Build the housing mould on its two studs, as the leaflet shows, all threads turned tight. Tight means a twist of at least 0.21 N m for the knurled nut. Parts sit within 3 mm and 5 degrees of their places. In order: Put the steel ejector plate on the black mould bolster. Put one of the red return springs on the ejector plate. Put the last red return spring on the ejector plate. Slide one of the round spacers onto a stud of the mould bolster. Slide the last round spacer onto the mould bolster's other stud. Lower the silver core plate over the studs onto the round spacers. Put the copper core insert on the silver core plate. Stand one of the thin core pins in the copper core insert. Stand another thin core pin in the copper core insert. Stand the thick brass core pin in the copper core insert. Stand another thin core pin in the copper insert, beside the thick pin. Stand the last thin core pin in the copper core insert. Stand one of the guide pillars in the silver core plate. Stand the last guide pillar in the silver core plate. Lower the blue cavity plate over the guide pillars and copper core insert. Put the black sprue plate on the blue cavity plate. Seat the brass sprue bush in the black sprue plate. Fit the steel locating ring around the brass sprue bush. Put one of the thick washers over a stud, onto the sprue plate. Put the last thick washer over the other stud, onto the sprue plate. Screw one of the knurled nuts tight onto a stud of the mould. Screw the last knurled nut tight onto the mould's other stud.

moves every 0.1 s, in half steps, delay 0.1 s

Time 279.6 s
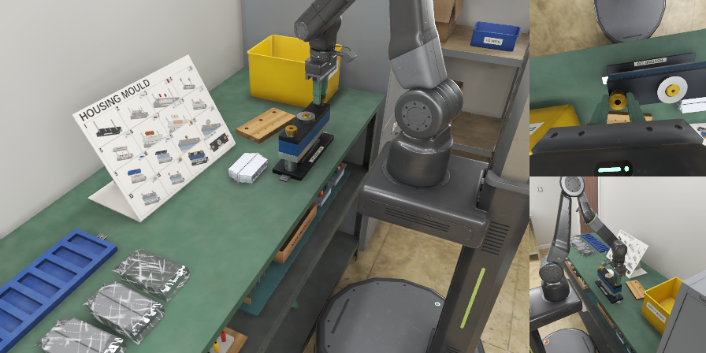C536 R537657560500600500431500428030e565524512

R502502499500618500500
R502502499500618500500
R502502499500618500500
R502502499500618500500
R500502500500618500500
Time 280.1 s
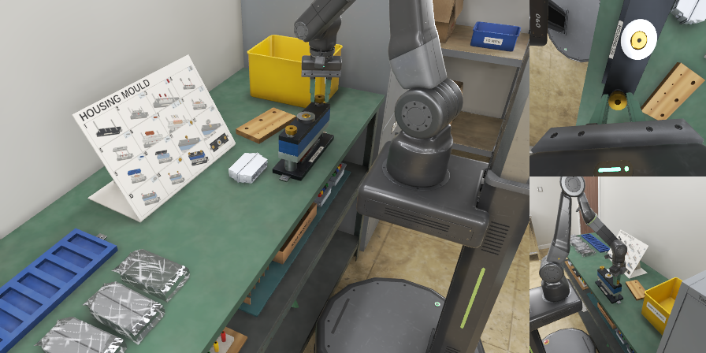C536 R537657560500600500405500530030e565524512

R500502500503618500500
R500502500503618500500
R500502500500618500500
R500502500501618502500
R500502500501616502500
